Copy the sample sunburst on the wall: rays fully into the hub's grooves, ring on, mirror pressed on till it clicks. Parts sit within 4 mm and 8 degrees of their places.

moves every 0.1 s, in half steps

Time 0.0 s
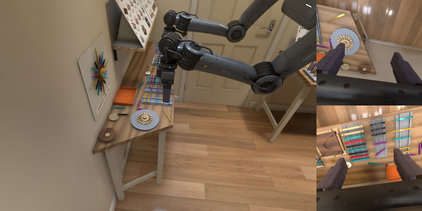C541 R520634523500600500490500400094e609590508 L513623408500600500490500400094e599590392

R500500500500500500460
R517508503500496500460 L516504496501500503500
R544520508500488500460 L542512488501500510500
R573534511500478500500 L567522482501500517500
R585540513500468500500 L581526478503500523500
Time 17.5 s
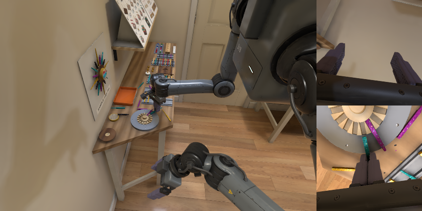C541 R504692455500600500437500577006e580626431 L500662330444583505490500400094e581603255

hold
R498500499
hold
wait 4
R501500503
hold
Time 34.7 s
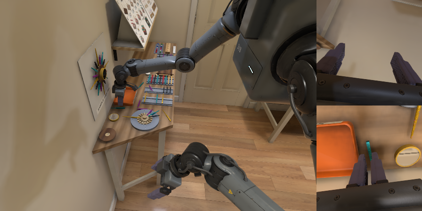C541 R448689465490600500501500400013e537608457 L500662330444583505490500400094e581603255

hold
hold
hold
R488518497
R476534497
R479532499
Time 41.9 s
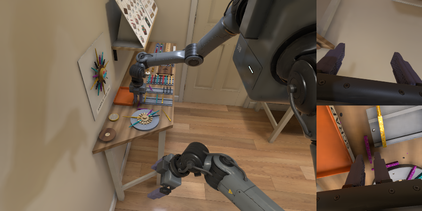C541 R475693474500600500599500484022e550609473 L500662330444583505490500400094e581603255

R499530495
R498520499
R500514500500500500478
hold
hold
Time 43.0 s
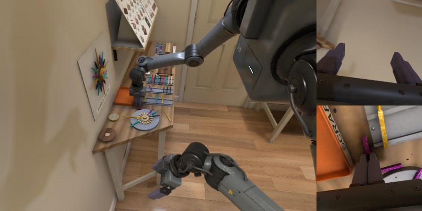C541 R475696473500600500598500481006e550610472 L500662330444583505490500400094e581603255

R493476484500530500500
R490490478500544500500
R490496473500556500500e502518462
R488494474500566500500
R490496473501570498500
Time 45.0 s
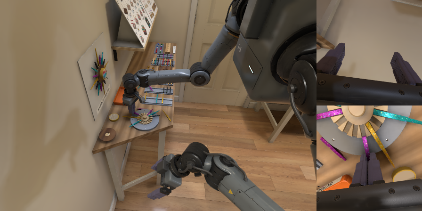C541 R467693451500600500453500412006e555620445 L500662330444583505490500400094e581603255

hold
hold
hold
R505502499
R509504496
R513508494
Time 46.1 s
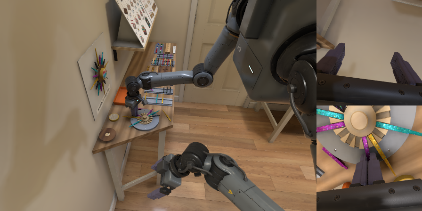C541 R471695449500600500453500412006e558621444 L500662330444583505490500400094e581603255

R502500501
R502496501
R500482504498496499500
R501468510496490495500
R502474524494480487500
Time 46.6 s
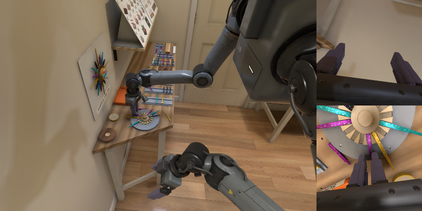C541 R472691450503600498458500409013e558621443 L500662330444583505490500400094e581603255

R506486536493468480500
R507490544492458474500
R508492545493456473500
R507492544496462475500
R507494539498472480500
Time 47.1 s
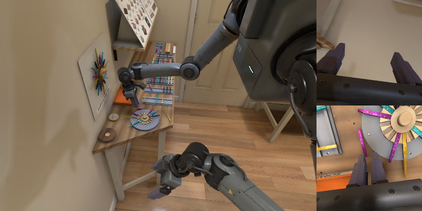C541 R473688462527596498493500400013e543614448 L500662330444583505490500400094e581603255

R505496524499486490500
R500498507499496497500
hold
hold
hold
hold
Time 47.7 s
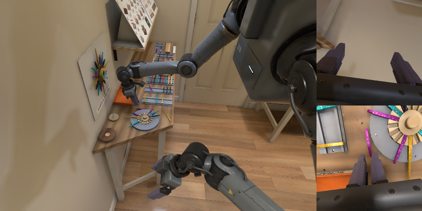C541 R474688464530596499497500400013e540612450 L500662330444583505490500400094e581603255

R497520498
R492540498
R497540501
R504530500
R505520499
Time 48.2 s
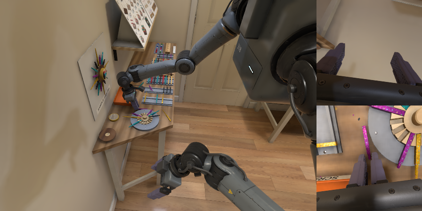C541 R474697464530595499497500400013e537609453 L500662330444583505490500400094e581603255

R503514499500500500487
hold
hold
R502500501
hold
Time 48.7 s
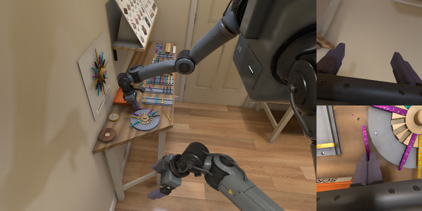C541 R473697464530596499497500400000e537609453 L500662330444583505490500400094e581603255

hold
hold
hold
R501498498500498500500
R495480497500496500500
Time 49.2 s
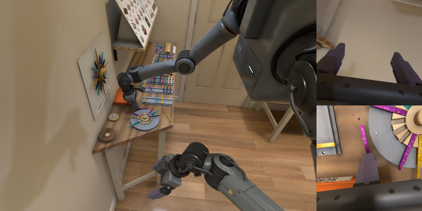C541 R474697464530595499498500400000e537609453 L500662330444583505490500400094e581603255

R489460491500492500500
R488456470500478500500
R495464441500462500500
R503478420500450500500
R505490414501442498500
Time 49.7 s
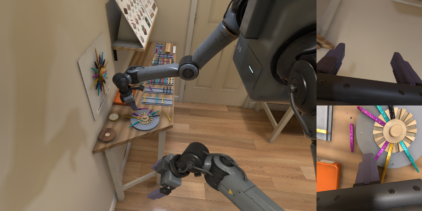C541 R472688450528596509531500405000e540613446 L500662330444583505490500400094e581603255

R506494415501438498500
R506492415500436500500
R506492415498436499500
R505494414498440499500
R503498420500450500500
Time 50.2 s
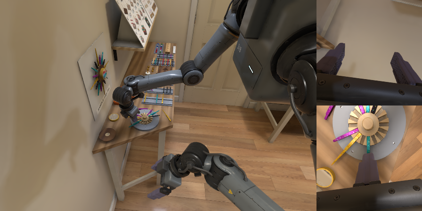C541 R474686426518596524579500439000e543615438 L500662330444583505490500400094e581603255

R504506430500460500500
R506520459500474500500e486492496
R506532490498486499500
R506526506
R503514507500500500500
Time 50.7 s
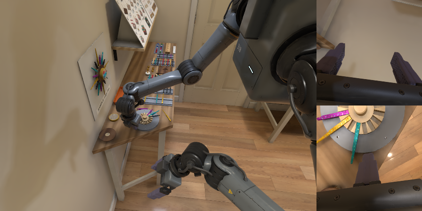C541 R476691419514595526588500453000e540614437 L500662330444583505490500400094e581603255

R501506503500500500500
hold
hold
hold
hold
R499478495484500507522
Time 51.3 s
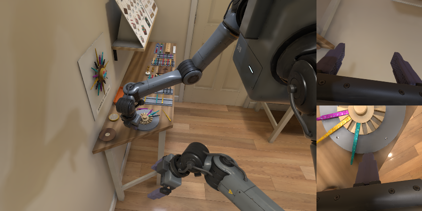C541 R475692420514596526589500453000e540614438 L500662330444583505490500400094e581603255

R497456489469500517500
R498452492465500519500
R495456492469500517500
R495472497482500510500
hold
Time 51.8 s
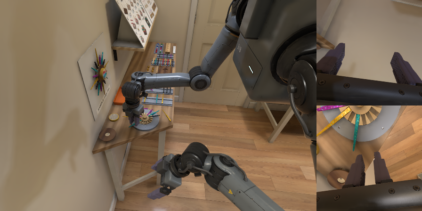C541 R474681417500600500589500454022e552620434 L500662330444583505490500400094e581603255

hold
hold
hold
hold
R502504527500514500493
R501508557501528498500
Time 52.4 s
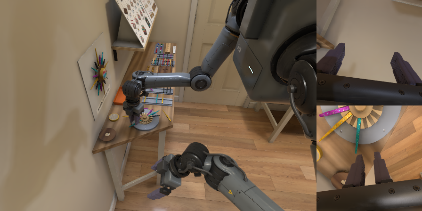C541 R475681422500600500585500447022e553620435 L500662329444583505490500400094e581603255

R504510575504542498500
R502510578504554498500
R505512578505560496500
R504512579503564495500
R504510579503564495500
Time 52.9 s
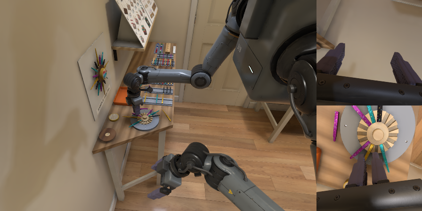C541 R475684443505600502545499411015e555621440 L500662330444583505490500400094e581603255

R504510579503564495500
R503510576503558495500
R502510571502548497500
R502508559501536498500
R504506544501524498500
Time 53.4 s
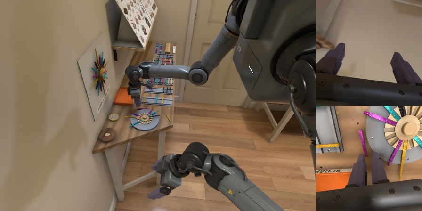C541 R476687462510600500500500400015e554620446 L500662330444583505490500400094e581603255

R502504524
R499502506500502500500
hold
hold
hold
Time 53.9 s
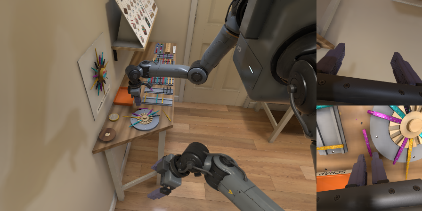C541 R476687464510599499497500400015e554619448 L500662330444583505490500400094e581603255

R488520500501492510497
R478542498500484519497
R487546499501488514500
R494538499500494507500
R497528498498498503500
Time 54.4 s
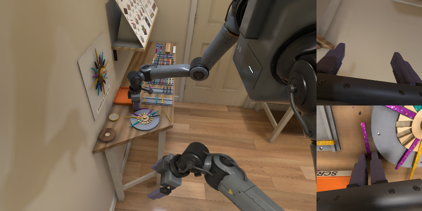C541 R473697464501600500506500400012e556619454 L500662330444583505490500400094e581603255

R499518502
hold
hold
R499500497500500500488
hold
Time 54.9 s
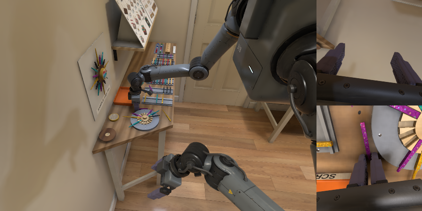C541 R473699464500600500506500400012e555619455 L500662330444583505490500400094e581603255

R500500500
hold
hold
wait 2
R500500504
R498500511
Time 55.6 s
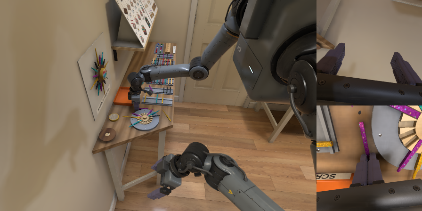C541 R473699464500600500506500400005e555618455 L500662330444583505490500400094e581603255

R499500513
R499500513500500500511
R499500509
hold
hold
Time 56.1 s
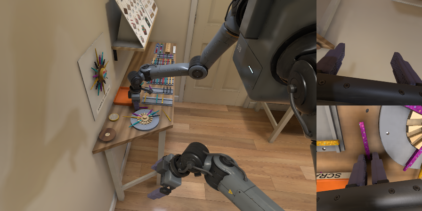C541 R473699467500600500506500400016e555618456 L500662330444583505490500400094e581603255

hold
hold
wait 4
R513500501
R525500501
R526500499
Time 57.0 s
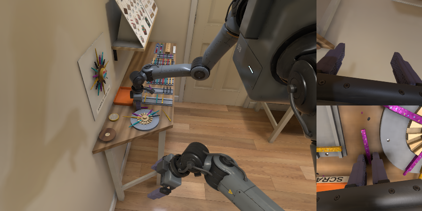C541 R476699467500600500506500400016e557619456 L500662330444583505490500400094e581603255

R516500500500500500484
R509500501
hold
hold
hold
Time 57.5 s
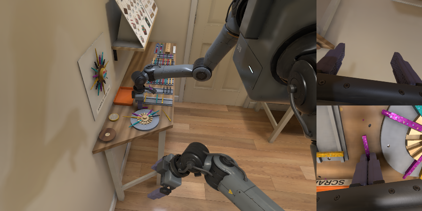C541 R478699467500600500506500400006e560620455 L500662330444583505490500400094e581603255

hold
R498496499
R499474495500496500500
R499452486500488500500
R498456457500472500500
R497472424500454500500
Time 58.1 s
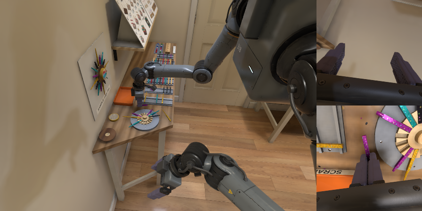C541 R477691462500600500517500401006e560621451 L500662330444583505490500400094e581603255

R496486402501440498500
R494496396501432498500
R493498398500430500500
R496498397498432499500
R496496402498440499500
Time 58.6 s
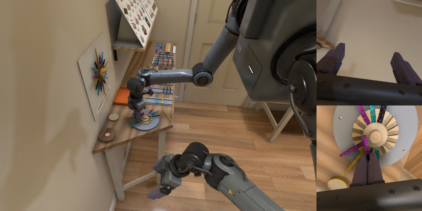C541 R476689434500600501572500430006e557621445 L500662330444583505490500400094e581603255

R493498410498450499500
R496512437498466499500
R497524466500482500500
R502522492
R506510506499498502500
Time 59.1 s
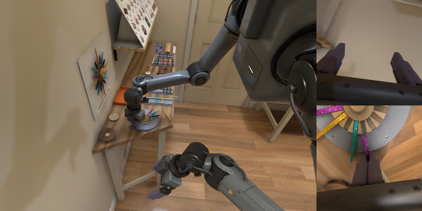C541 R476692420500600501588500453006e552619444 L500662330444583505490500400094e581603255

R505504508
hold
hold
hold
hold
R504502505
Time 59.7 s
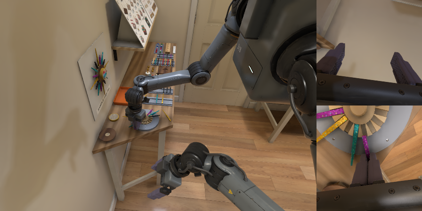C541 R476692421500600500589500454006e553620445 L500662330444583505490500400094e581603255

R507504509
R509506512
R508508514
R508510514
R507510511500500500510
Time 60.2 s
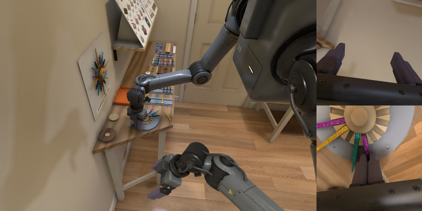C541 R478694424500600500589500454006e555620447 L500662330444583505490500400094e581603255

R503506507500500500507
hold
hold
R500494500
R501476503
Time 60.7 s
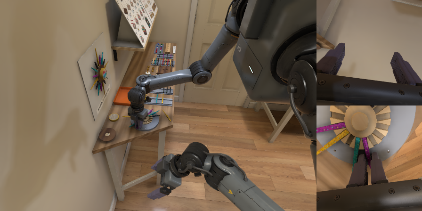C541 R479695425500600500589500454013e556620448 L500662330444583505490500400094e581603255

R504460512500498500509
R518466541500492500500
R530482571500488500500e536512487
R537494587501486498500e545514487
R538498588501484498500e542512488
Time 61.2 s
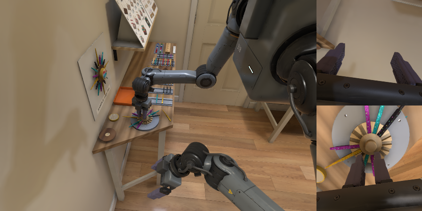C541 R484688439500600500592500461022e563623443 L500662330444583505490500400094e581603255

R537498587500480500500e537510492
R537498590500480500500e534506494
R539498591501480498500e524504498
R536496589500480500500e519502500
R536496589502480501500e517502503
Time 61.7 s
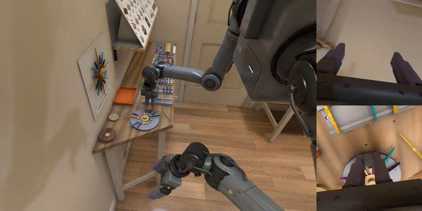C541 R494687464500600499598500479022e571625442 L500662330444583505490500400094e581603255

R537496587503482499500e508502510
R535496582501486498500e503502511
R529496573500488500500e501498514
R524498558502492501500e501498517
R517498542502494501500e502500513
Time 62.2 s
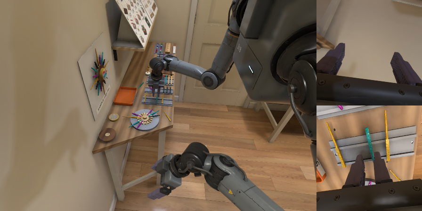C541 R503686485500600500600500492022e572625445 L500662330444583505490500400094e581603255

R508500521e500500504
R501500505e502500501
Re503498499
hold
hold
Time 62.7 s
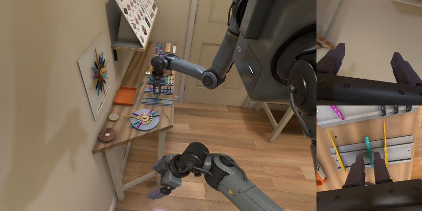C541 R504686488500600500600500493022e572625445 L500662330444583505490500400094e581603255

hold
R500518493
R499536486
R503538488
R501530494
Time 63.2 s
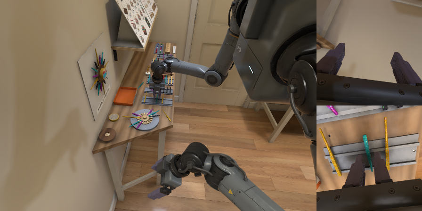C541 R504693485500600500600500493022e577624451 L500662330444583505490500400094e581603255

R498520499
R500514500500500500478
hold
R500502500
hold
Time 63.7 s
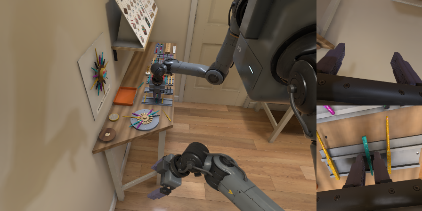C541 R504695485500600500600500493013e579624454 L500662330444583505490500400094e581603255

hold
hold
R499498497
R499484486500498500500
R499470471500494500500
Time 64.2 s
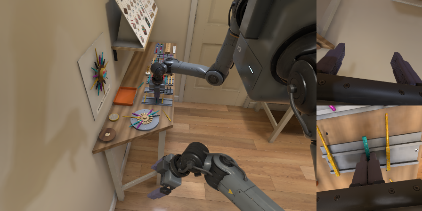C541 R504693483500600501600500495006e579624452 L500662330444583505490500400094e581603255

R496478440500484500500
R496492414498472499500
R497500400498466499500
R496500397500460500500
R496500397500456500500
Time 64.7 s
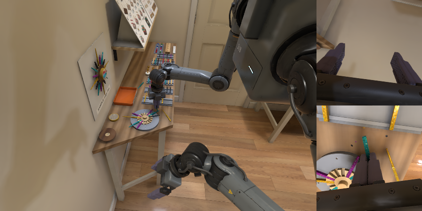C541 R503691458500600501597500525006e581626443 L500662330444583505490500400094e581603255

R496500397498456499500
R494500396498458499500
R493500398500460500500e505500487
R495500406500466500500
R497500415497474501500
